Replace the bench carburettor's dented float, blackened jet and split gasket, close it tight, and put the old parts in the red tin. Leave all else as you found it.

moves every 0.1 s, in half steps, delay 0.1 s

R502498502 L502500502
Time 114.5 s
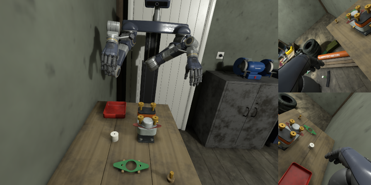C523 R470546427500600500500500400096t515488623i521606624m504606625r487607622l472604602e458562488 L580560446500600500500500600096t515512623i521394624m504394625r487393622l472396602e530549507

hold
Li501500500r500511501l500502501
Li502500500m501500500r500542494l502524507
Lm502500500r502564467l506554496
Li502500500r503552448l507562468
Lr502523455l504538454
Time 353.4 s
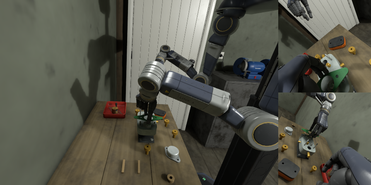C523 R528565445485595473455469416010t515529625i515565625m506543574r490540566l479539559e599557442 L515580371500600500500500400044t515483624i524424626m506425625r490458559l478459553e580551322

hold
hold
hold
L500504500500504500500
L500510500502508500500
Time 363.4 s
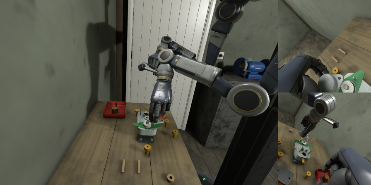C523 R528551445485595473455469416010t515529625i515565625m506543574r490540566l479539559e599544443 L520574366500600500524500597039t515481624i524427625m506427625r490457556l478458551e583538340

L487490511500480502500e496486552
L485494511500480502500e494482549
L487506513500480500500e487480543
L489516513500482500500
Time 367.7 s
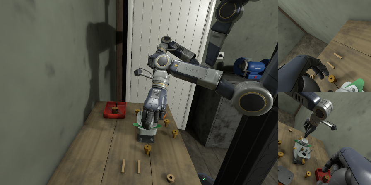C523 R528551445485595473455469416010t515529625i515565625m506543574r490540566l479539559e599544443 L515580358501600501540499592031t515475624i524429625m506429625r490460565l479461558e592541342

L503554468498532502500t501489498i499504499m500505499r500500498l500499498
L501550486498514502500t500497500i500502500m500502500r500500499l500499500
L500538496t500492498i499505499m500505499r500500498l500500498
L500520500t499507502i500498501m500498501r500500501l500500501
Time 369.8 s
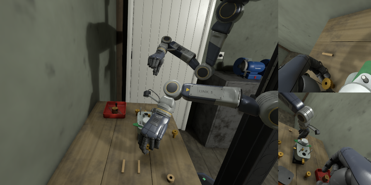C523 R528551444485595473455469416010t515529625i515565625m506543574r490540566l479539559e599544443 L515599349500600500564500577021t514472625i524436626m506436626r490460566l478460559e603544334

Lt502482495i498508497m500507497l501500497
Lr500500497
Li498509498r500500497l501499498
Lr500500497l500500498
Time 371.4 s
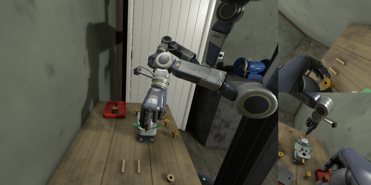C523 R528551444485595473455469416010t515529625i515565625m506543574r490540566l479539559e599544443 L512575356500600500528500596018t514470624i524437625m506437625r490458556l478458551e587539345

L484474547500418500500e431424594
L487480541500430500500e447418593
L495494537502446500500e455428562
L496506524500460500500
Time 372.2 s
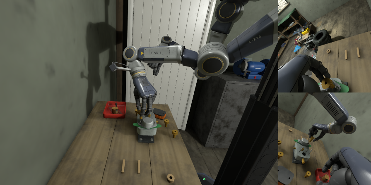C523 R528551445485595473455469416010t515529625i515565625m506543574r490540566l479539559e600544442 L507574371501600500449501586018t514470624i524437625m506437625r490458556l478458551e565516368

L504500498
hold
hold
hold
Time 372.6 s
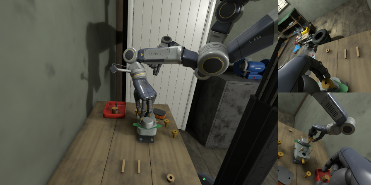C523 R528551445485595473455469416010t515529625i515565625m506543574r490540566l479539559e600544443 L507575371500600500449500586018t514470624i524437625m506437625r490458556l478458551e565516368

L502498496
hold
L502498496
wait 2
L502504498
L502510498
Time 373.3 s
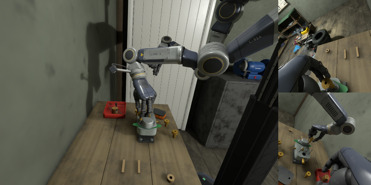C523 R528551445485595473455469416010t515529625i515565625m506543574r490540566l479539559e600544443 L507575371500600500449500586018t514470624i524437625m506437625r490458556l478458551e565516367

L502512498m500506498r500499499
L502510498
L502506498
hold
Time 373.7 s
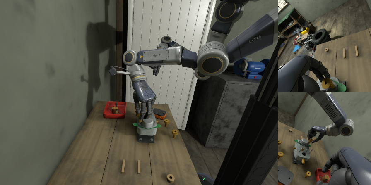C523 R528551445485595473455469416010t515529625i515565625m506543574r490540566l479539559e600544443 L507577371501600500449500586018t514470624i524437625m506437625r490457556l478458551e564515367

hold
L504504498
L504508498500504500500
L504506498500522500500
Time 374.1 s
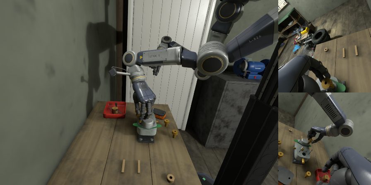C523 R528551445485595473455469416010t515529625i515565625m506543574r490540566l479539559e600544443 L507578371500600500449500586018t514470624i524437625m506437625r490457556l478458551e564515367

L504502498500546502500
L504500496500574502500
L504500496500596500500
L504500496500606500500
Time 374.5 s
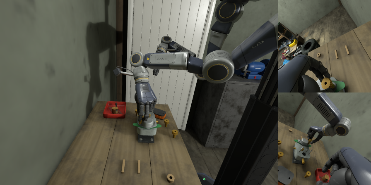C523 R528551445485595473455469416010t515529625i515565625m506543574r490540566l479539559e600544443 L507579371500600500480500598018t514470624i524437625m506437625r490457556l478458551e573524365

L504500496500608500500
L502500498500606500500
L502500498500606500500
L504500496500606500500
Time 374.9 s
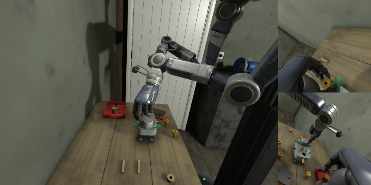C523 R528551444485595473455469416010t515529625i515565625m506543574r490540566l479539559e600544443 L507579371500600500556500583018t515470624i524437625m506437625r490457556l478458551e589538352

L504500496500606500500
L502500496500604500500
L502500496502602502500
L502500496502600502500e511504467
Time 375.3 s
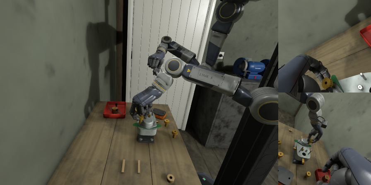C523 R528551444485595473455469416010t515529625i515565625m506543574r490540566l479539559e599544443 L508579371501600500599499517018t516470624i524437625m506437625r490457556l478458551e601543338

L502500498500598500500e488502471
L502500498500598500500e466498475
L502500498502600500500
L502500496502602500500
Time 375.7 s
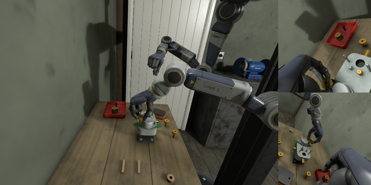C523 R528551444485595473455469416010t515529625i515565625m506543574r490540566l479539559e599544443 L507579371500600499584500446018t515469624i524436625m506437625r490457556l478458551e600544331

L502500498500604500500
L502500498500606500500
L502500498500608500500t500485495i498510497m500505498
L502500498500608500500
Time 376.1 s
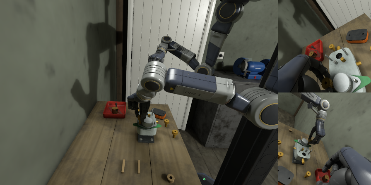C523 R528551444485595473455469416010t515529625i515565625m506543574r490540566l479539559e599544443 L507579370500600500521500402018t515469624i524437625m506437625r490457556l478458551e584539329

L502500498500606500500t501486495
L502500498500578500500t501493498i499505499m500503499
L502500498500538500500t501500500i501500500m500501500
L502500498500512500500t501502500i500498500m500499500
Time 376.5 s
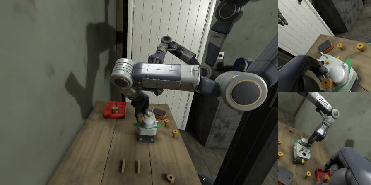C523 R528551445485595473455469416010t515529625i515565625m506543574r490540566l479539559e600544443 L507579370500600500451500413018t514469624i524436625m506436625r490457556l478458551e564528330

Lt500503500i500497500m500497500
Lt500503500i500496500m500496500
hold
hold
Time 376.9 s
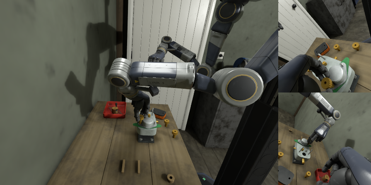C523 R529551444485595473455469416010t515529625i515565625m506543574r490540566l479539559e600544443 L507579370500600500446500416024t515472624i524433625m506433625r490457556l478458551e562527330

L502498500t500501500r500502502l500501502
Lt500501500i499500500r500501504l500501503
L504498502r500503505l501502506
Lt500501501m500499500r500501506
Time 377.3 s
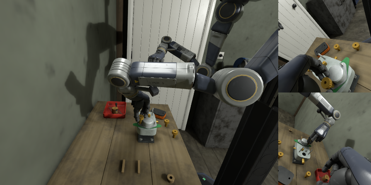C523 R528551444485595473455469416010t515529625i515565625m506543574r490540566l479539559e599544443 L507579370500600500446500416027t515474624i524431626m506432625r490458558l478459553e562527330

L502498500l500500503
Lr500500504l500500502
Lr500500502l500500502
L502498500500490500500r500500502l501501502
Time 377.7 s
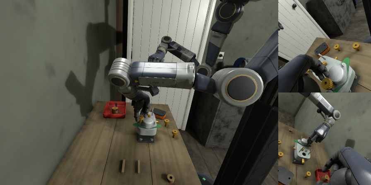C523 R528551444485595473455469416010t515529625i515565625m506543574r490540566l479539559e599544443 L507579371500600500446500416029t514475625i523431626m506431625r490460564l478460558e562527330

L502498500500450500500
L504500498500412500500r500500501
L506500498500396500500
L506498498500394500500
